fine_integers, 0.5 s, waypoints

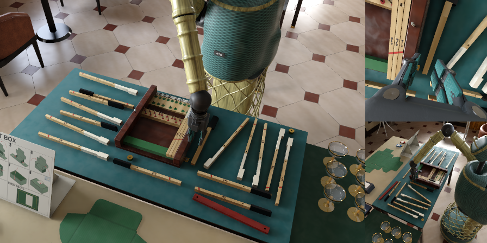R 678 133 911, 0 -2 -100, -15 99 -2, 38. Base. Camera 1557 547 2050, -60 -33 -73, -50 86 2
67760,13296,91091,2346,-31304,307,3800,0,0,0

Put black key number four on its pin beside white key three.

68534,14910,84652,2655,-31682,153,3800,-5,1,-5
